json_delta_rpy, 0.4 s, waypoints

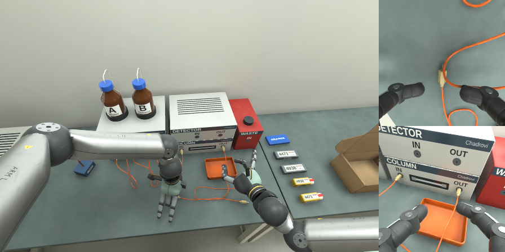R 471 -209 165, 89 21 -41, 29 -95 14, 36, tips 0 -28 145, 23 102 129, 0 26 146, -23 98 134. L 426 27 45, 0 0 -100, 92 -38 0, 40, tips 0 30 129, 23 -103 129, 0 -28 131, -23 -102 129. Base. Camera 133 -9 798, 66 -6 -75, -10 -100 0

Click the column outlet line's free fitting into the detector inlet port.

{"right": {"position": {"x": 0.0, "y": -0.2, "z": -0.1}, "thumb": {"thumb_x": 0.0, "thumb_y": -1.0, "thumb_z": 0.3}, "index": {"index_x": 0.0, "index_y": 0.1, "index_z": -0.1}, "middle": {"middle_x": 0.0, "middle_y": 0.5, "middle_z": -0.1}, "ring": {"ring_x": 0.0, "ring_y": 4.1, "ring_z": -4.1}}, "left": {"position": {"x": -8.9, "y": -24.1, "z": -9.9}, "rotation": {"roll": 0.1, "pitch": 0.1, "yaw": 1.5}, "thumb": {"thumb_x": 0.0, "thumb_y": -0.1, "thumb_z": 0.1}, "index": {"index_x": 0.0, "index_y": -0.5, "index_z": -0.7}, "middle": {"middle_x": 0.0, "middle_y": -0.1, "middle_z": -0.1}, "ring": {"ring_x": 0.0, "ring_y": 0.8, "ring_z": 0.8}}}
